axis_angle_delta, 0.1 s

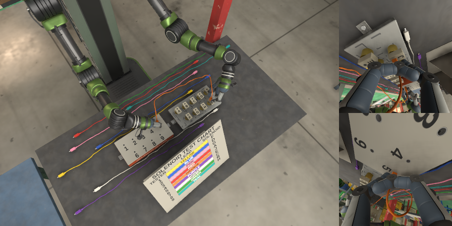R 687 -71 892, 2 52 -85, -78 -52 -33, 0, tips 0 -19 145, 12 -21 98, -12 18 146. L 750 264 901, 1 -44 -90, 85 -47 24, 0, tips 0 19 146, 12 22 98, -12 -18 147. Base. Camera 1035 -244 1979, -30 23 -93, 58 81 1

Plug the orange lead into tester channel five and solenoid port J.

right position: 0.4 -0.6 1.5; rotation: -0.90 -0.12 -0.42 2.4; gripper: 0.2; thumb: 0.0 0.1 -0.1; index: 0.0 0.0 0.1; middle: 0.0 0.5 -0.1
left position: 0.3 0.8 1.8; rotation: 0.97 -0.13 0.22 2.3; gripper: 0.0; thumb: 0.0 0.0 0.0; index: 0.0 0.0 -0.1; middle: 0.0 0.0 0.0
base: 0.0 0.0 0.0
